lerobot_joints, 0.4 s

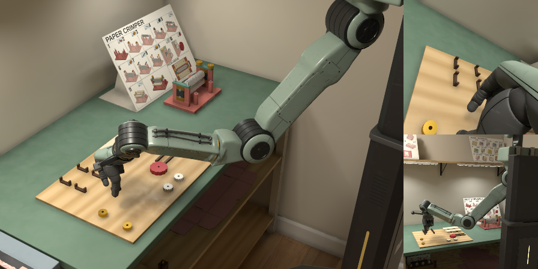R joints -58 34 76 -36 -98 67, 514 484 88, 0 -1 -100, 95 -31 0, 20, tips 20 29 148, 20 83 150, 8 53 90, -13 48 79. Torso joints 637. Base. Camera -440 1326 1099, 50 -67 -55, -79 -62 3
{"j1.pos": -58.3, "j2.pos": 34.3, "j3.pos": 75.7, "j4.pos": -36.4, "j5.pos": -98.4, "j6.pos": 66.5, "grip.pos": 17, "thumb_x.pos": 19.6, "thumb_y.pos": 29.0, "thumb_z.pos": 148.5, "index_x.pos": 20.2, "index_y.pos": 83.4, "index_z.pos": 149.7, "middle_x.pos": 8.3, "middle_y.pos": 52.7, "middle_z.pos": 89.6, "ring_x.pos": -13.4, "ring_y.pos": 48.5, "ring_z.pos": 79.3, "t1.pos": 636.7, "forward.pos": 0.0, "left.pos": 0.0, "turn_left.pos": 0.0}

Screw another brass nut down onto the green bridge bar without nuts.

{"j1.pos": -60.4, "j2.pos": 36.8, "j3.pos": 69.2, "j4.pos": -35.8, "j5.pos": -94.5, "j6.pos": 69.4, "grip.pos": 17, "thumb_x.pos": 19.8, "thumb_y.pos": 28.9, "thumb_z.pos": 148.5, "index_x.pos": 20.1, "index_y.pos": 83.6, "index_z.pos": 149.6, "middle_x.pos": 8.3, "middle_y.pos": 52.7, "middle_z.pos": 89.6, "ring_x.pos": -13.4, "ring_y.pos": 48.4, "ring_z.pos": 78.9, "t1.pos": 636.7, "forward.pos": -0.1, "left.pos": 0.0, "turn_left.pos": 0.0}
